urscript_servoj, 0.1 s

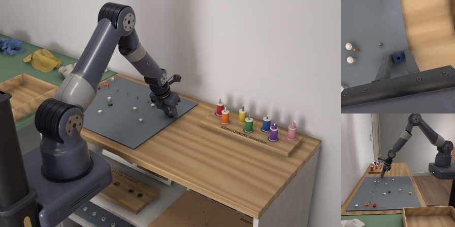R joints -2 58 83 0 15 0, 634 24 26, 41 2 -91, 5 -100 1, 31. Torso joints 534. Base. Camera -700 -991 1009, 69 52 -51, 59 -80 -3
servoj([-0.0419, 1.0084, 1.4449, -0.0066, 0.2650, -0.0059])
rq_move(183)
set_torso([0.534])
set_base([0.000, 0.000, 0.0000])

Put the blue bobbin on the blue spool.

servoj([-0.0409, 1.0130, 1.4453, -0.0052, 0.2584, -0.0085])
set_base([0.000, 0.000, 0.0005])
